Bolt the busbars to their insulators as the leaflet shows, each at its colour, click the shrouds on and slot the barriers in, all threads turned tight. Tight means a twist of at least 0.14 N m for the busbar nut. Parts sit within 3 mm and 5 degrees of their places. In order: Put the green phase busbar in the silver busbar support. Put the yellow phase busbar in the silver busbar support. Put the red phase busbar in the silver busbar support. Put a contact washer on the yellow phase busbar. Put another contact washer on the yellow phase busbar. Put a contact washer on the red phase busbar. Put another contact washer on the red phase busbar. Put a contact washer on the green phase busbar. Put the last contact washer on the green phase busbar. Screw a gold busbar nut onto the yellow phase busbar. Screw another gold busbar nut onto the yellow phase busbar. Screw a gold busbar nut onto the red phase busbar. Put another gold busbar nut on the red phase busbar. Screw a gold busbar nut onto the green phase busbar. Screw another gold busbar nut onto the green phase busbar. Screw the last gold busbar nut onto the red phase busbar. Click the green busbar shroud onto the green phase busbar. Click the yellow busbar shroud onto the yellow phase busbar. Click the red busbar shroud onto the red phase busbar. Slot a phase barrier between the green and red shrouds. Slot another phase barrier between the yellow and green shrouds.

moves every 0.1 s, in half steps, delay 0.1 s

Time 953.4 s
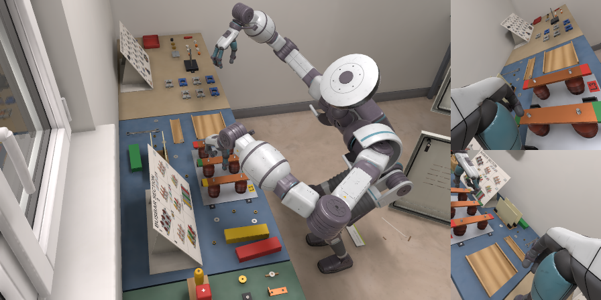C541 R506737691500600500420500439052t521522653i530594655m506594654e593755763 L497778551498600502568502427046t522493653i524408637m509446593e593750452

L504502396499468502500t502488484i500503499e566504460
L506500397501468503500t502489483i500503500e563504465
L504506396500468500500t501490488e565506466
L504512396499466502500t500491495e559504472
L505534403499466502500t500501502i500502500m500500499e556512475
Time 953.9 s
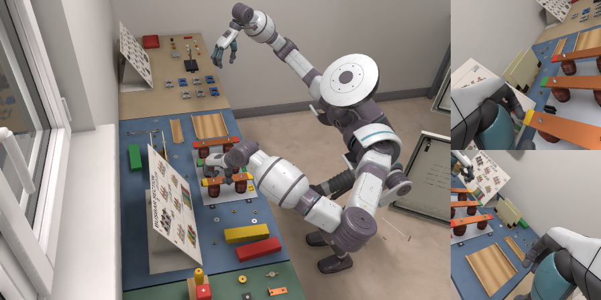C541 R506737691500600500420500439052t521522653i530594655m506594654e593755763 L498779523496600502587504451024t524475634i525415635m509446593e611751442

L504552414499468502500t500497501i501508497m500500497
L501568428500468500500t500498499i500500501m500499500
L502576443500470500500i500499500m500500501
L502562461499478502500t500497499i499496501
L501542476499486502500
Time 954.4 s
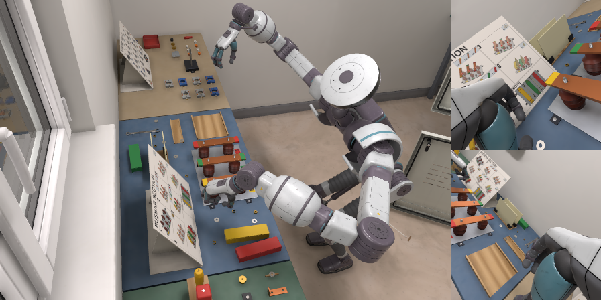C541 R506737691500600500420500439052t521522653i530594655m506594654e594755763 L499793501495600501598505480017t524469633i526418635m509445593e624757436

L499522488
L500510496500498500500
hold
hold
L498516504e497498501
